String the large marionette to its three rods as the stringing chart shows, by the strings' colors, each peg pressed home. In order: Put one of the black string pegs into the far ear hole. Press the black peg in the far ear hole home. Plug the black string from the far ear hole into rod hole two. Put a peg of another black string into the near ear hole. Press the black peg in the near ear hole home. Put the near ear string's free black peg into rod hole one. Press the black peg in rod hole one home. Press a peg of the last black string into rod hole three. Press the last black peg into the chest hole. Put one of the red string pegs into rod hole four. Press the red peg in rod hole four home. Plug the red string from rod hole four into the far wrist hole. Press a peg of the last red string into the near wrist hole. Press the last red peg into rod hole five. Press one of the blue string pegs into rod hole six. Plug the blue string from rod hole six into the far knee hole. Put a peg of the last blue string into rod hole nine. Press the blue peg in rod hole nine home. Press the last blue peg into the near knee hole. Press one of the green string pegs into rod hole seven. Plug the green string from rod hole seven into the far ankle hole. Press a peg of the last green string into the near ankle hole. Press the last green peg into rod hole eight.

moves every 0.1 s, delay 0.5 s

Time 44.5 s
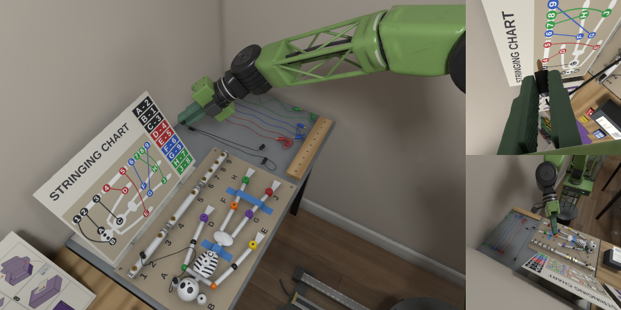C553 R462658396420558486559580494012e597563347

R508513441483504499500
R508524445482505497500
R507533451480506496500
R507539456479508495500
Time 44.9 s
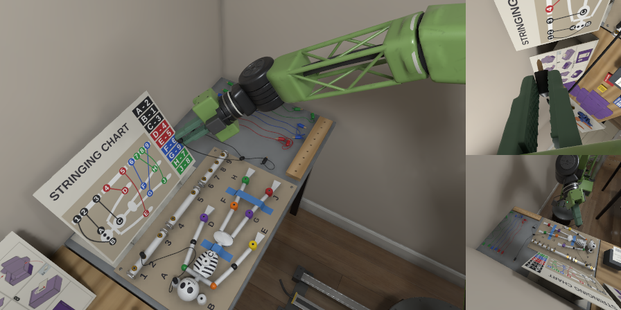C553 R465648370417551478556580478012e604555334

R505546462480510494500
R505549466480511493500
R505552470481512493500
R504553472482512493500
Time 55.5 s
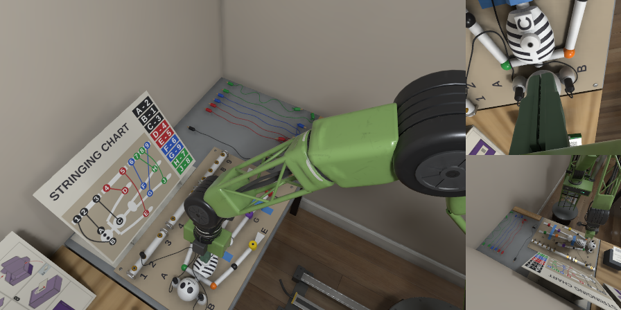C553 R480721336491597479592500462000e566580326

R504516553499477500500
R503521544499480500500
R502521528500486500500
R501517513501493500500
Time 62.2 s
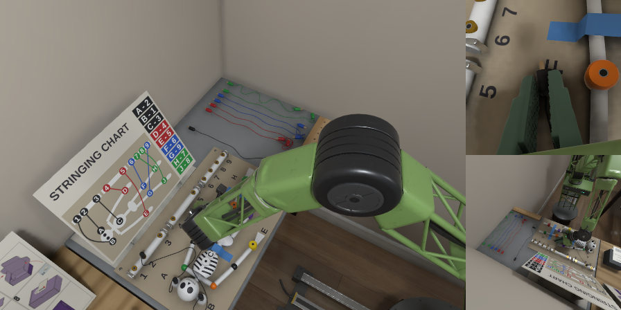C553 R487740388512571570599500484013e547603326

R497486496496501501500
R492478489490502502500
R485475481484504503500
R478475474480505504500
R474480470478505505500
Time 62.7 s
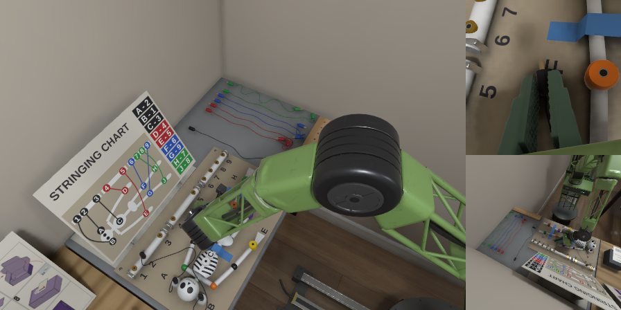C553 R487739388512571569599500484012e547602326

R472483467477505506500
R471485466477505507500
R468486465476506507500
R465486462475506508500
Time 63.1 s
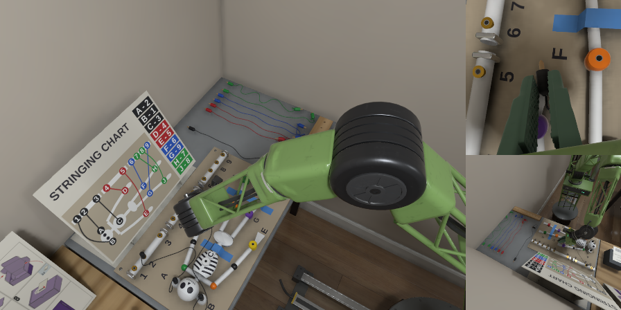C553 R481729380512585552598500478012e553595326

R461489460474506509500
R459492460474507510500
R457496461474507510500
R456499461474506511500
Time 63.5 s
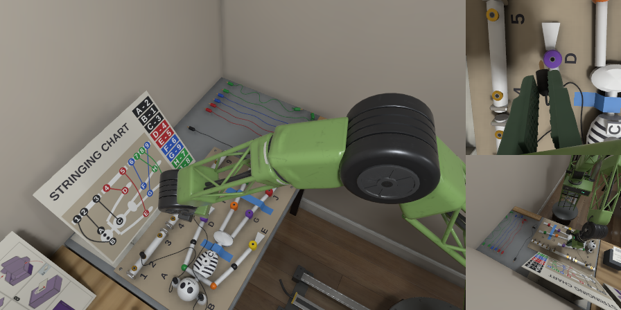C553 R468722365506598520596500470012e555593327

R456504463474506512500
R456508466474507513500
R460512470476506512500
R465516475479506512500
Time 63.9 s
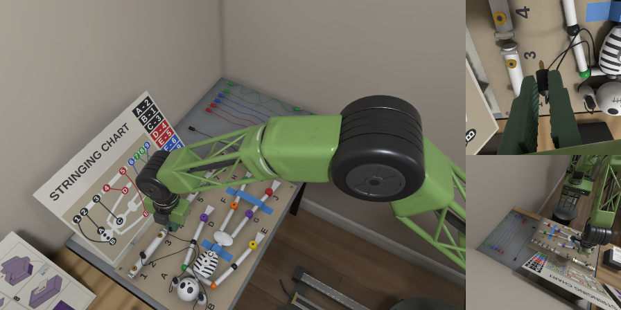C553 R451718348493598483592500461012e551598330

R475518483484505509500
R487517491489503506500
R494512496
R499505499498501501500
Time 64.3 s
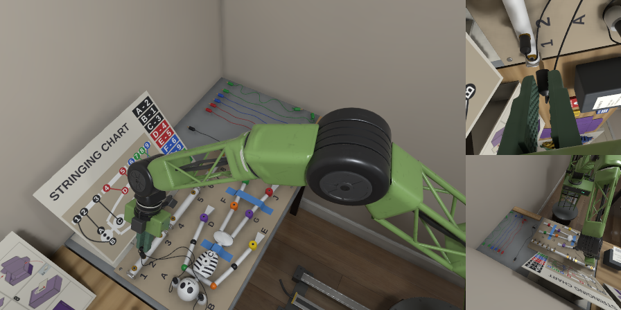C553 R433721333474583451588500453012e544610334

hold
hold
hold
hold
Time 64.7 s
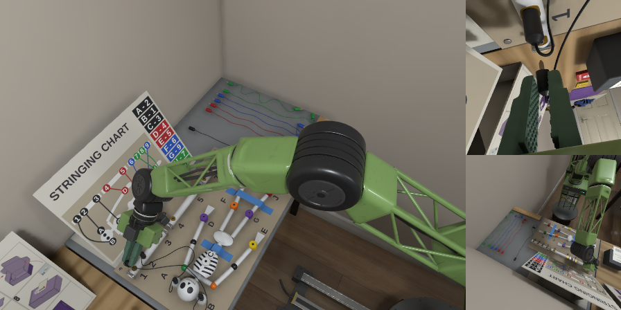C553 R425727328464571439586500449012e540619337

hold
hold
hold
hold
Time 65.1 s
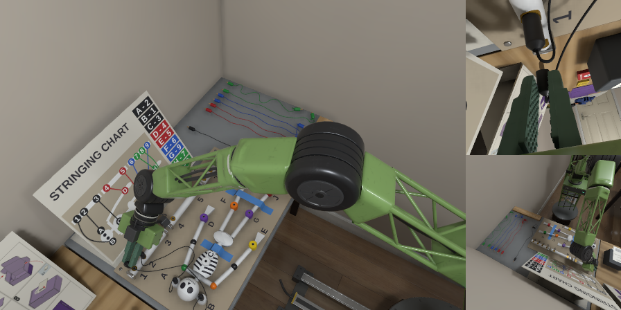C553 R425727328464570439586500449012e540618337

hold
R502501501
R504502501499500501500
R504504501
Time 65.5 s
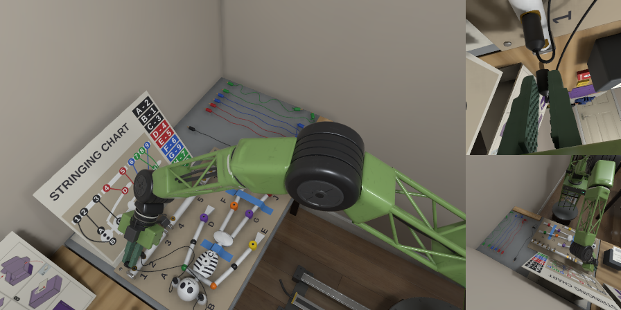C553 R425727328464571439586500449012e540618337

R503507501
R501509500
R501508500
R501508500
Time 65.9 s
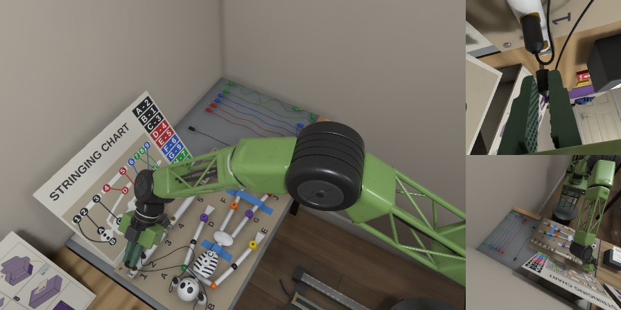C553 R426728328463570439586500449012e540618337

R500508500
R500510500
R500511499
R500512499
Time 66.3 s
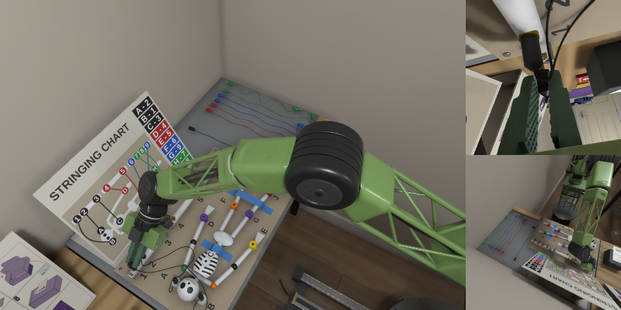C553 R427731328463570438586500449012e540619338

R499513499
R499513499
hold
R500506499
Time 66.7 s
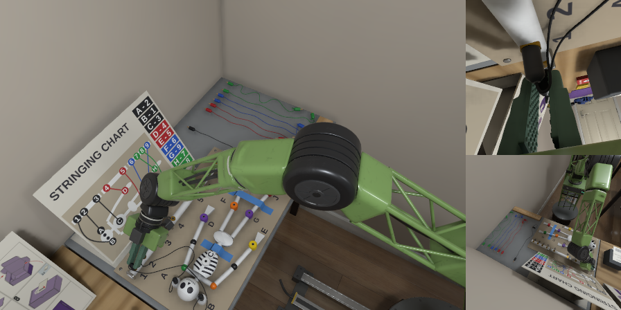C553 R427732328463569438586500449012e539621338

R500503500
hold
R500502500
hold
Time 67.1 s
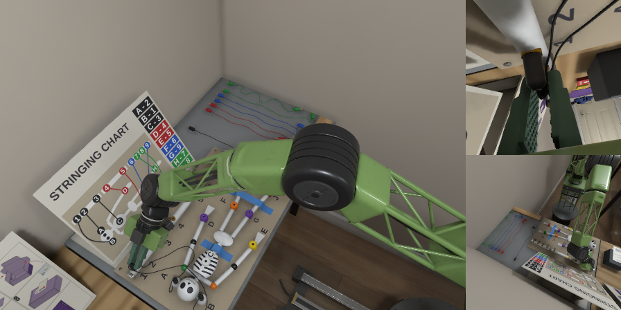C553 R427734328463569438586500449012e539621339

hold
R500502500500500499510
R500502500500500499509
hold
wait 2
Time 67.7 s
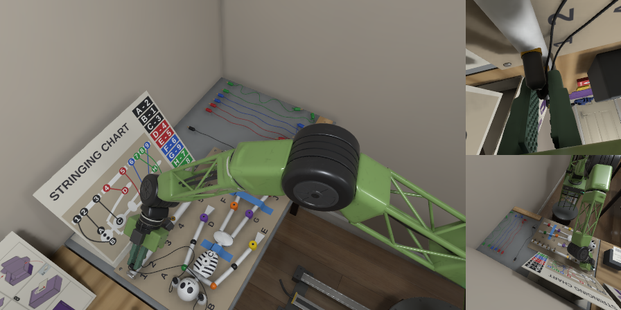C553 R427734328463569438586500449012e539621338

hold
R503494504501500500500
R505486508502500499500
R506472509507500496500
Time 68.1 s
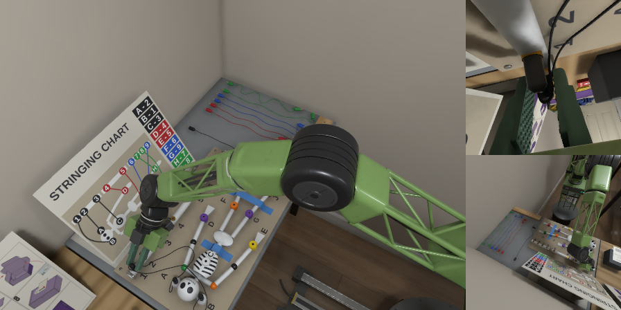C553 R427734328464570438586499449021e539621338

R504465506512500493500
R498467493517499490500
R491480484520499488500
R493498485522500487500
R501511496521501488500
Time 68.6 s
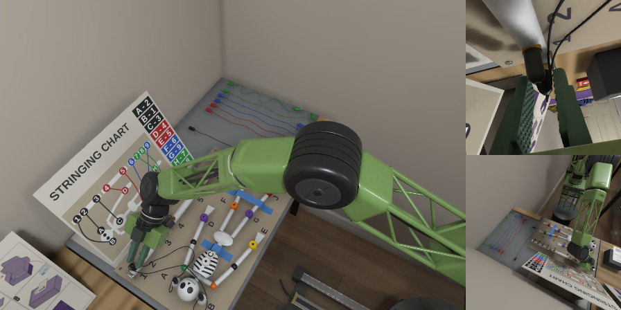C553 R429730331465572440586500449021e541616338

R504518503516500490500
R505516506511500493500
R503510506506500497500
hold
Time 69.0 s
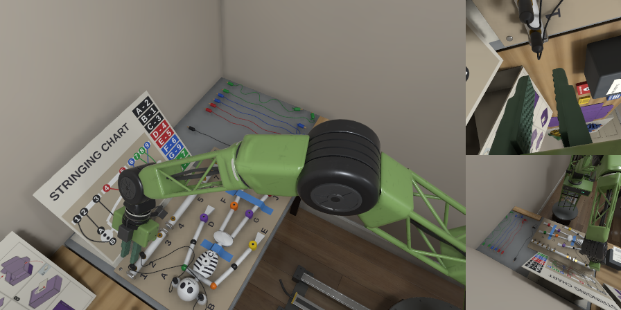C553 R427718327477589461586500450021e541611325

hold
hold
R501500499500500500479
hold
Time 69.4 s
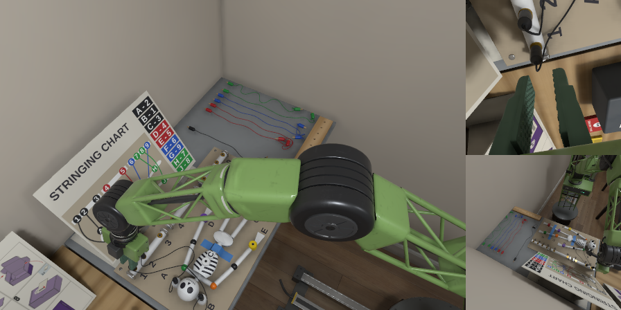C553 R429725329489598481586500449021e538614320

R500500500
hold
hold
R500504500
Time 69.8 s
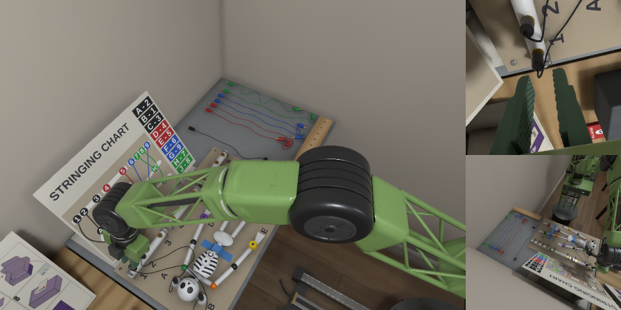C553 R429725329489598482586500449018e538614320

R500510500
R500513500
R500512500
R500511500
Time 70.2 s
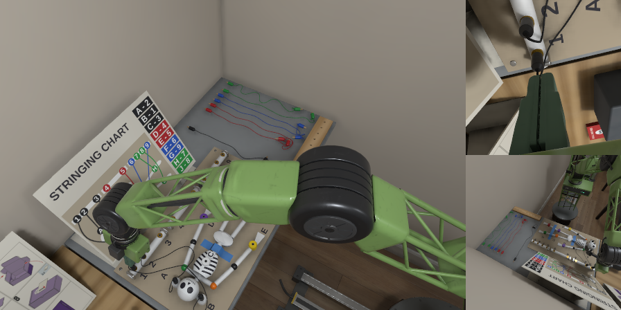C553 R429725329489598482586500449000e538614320

R500511500
R500512500
R500514500
hold
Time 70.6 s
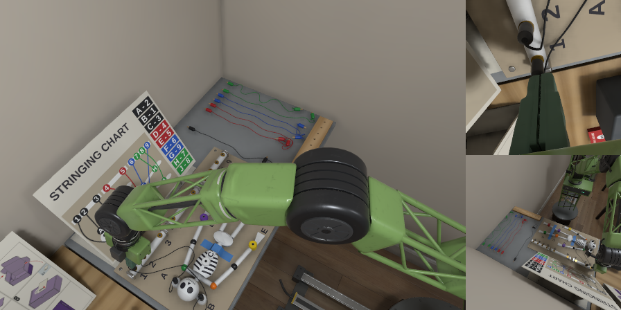C553 R429730329489598482586500449000e537616320

hold
R501505500
R501499500
R500493499
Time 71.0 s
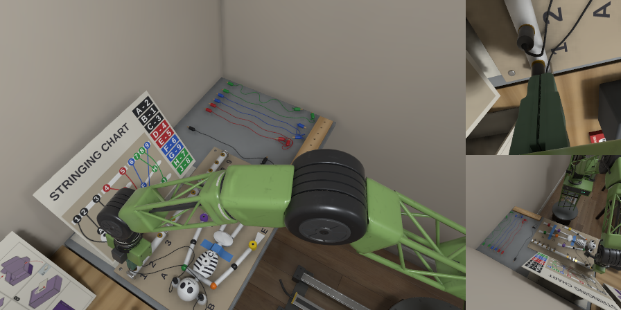C553 R429732329488598482586501449000e536617320

R500491499
R500492500
hold
hold
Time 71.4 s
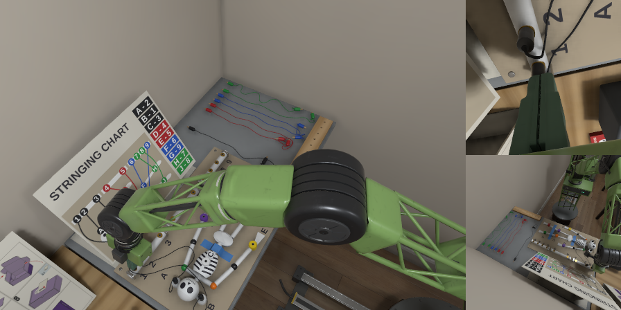C553 R429731329488598482586501449000e537616320

hold
R502491502501500499521
R506484506502500498500
R518479518505500497500
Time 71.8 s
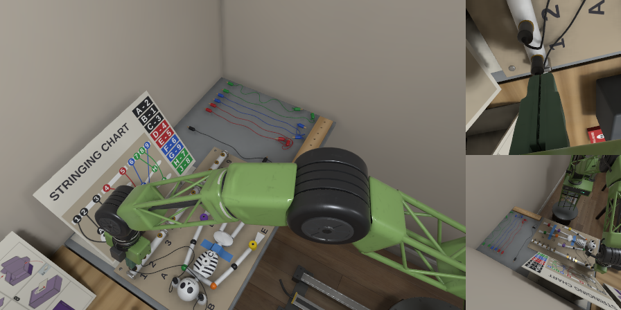C553 R429728329489598482586500449000e537615320

R530481532507500496500
R539486543509500495500
R544493549510500494500
R546496550510499494500
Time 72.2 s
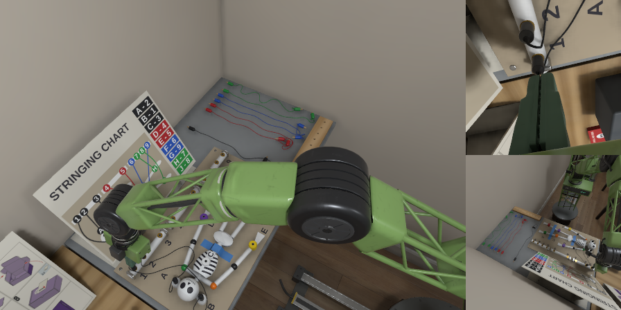C553 R430725330490598483586500449009e538613320

R547496551510499494500
R546497552510500493500
R546497552510500493500
R546497552510499494500
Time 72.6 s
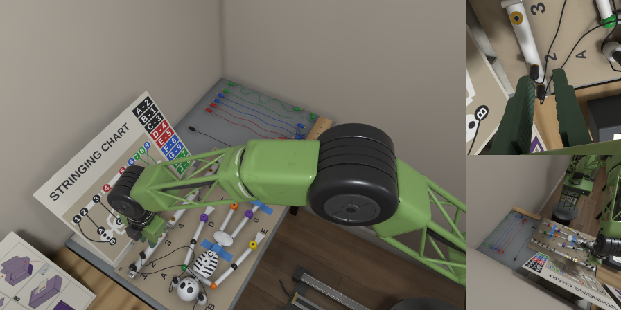C553 R446719347497600495586500449021e547602325

R546498552510499494500
R546502551510500494500
R547504550510500494500
R548507549509500495500
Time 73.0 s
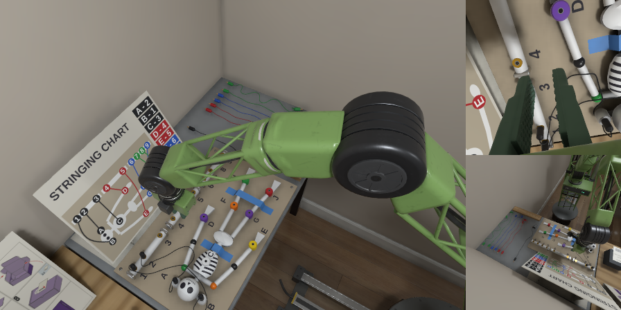C553 R466717369506599510586500450021e556594332

R547511548508500495500
R547514547508500495500
R547517546508500495500
R546519545508500496500
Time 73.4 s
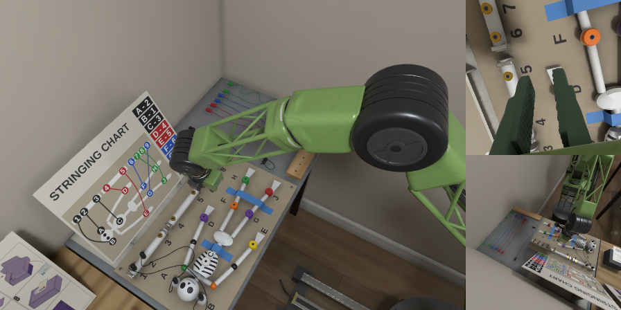C553 R486717391513596524587500450021e563588341

R545522543507499496500
R542524539507499496500
R536525533506500496500
R524522522505500497500
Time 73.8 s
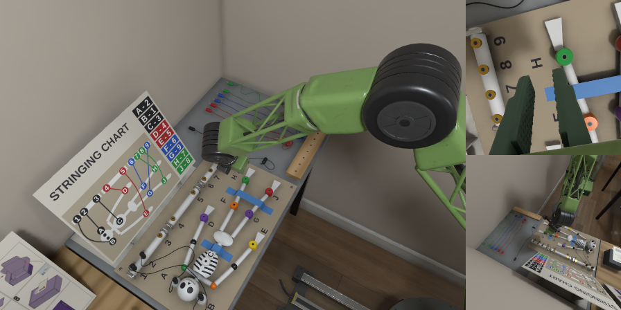C553 R506723412520592535587500451021e569587350

R513517512503500498500
R505508504
hold
hold
